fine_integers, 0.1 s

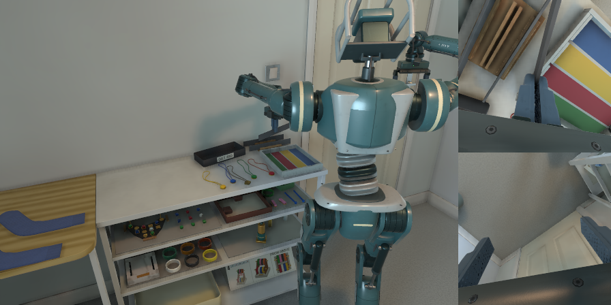R 391 -280 376, 0 0 -100, 0 100 0, 110. L 553 292 125, 0 -1 -100, -67 -74 0, 3. Base. Camera -1119 322 779, 90 12 -42, 11 -99 -4
39083,-27982,37592,-12,-31402,-2,11000,55256,29238,12485,29275,-11207,90,343,0,0,0

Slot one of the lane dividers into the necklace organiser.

39076,-27987,37579,-12,-31407,-1,11000,52375,25943,12785,30479,-7147,-8,24,-10,-4,0
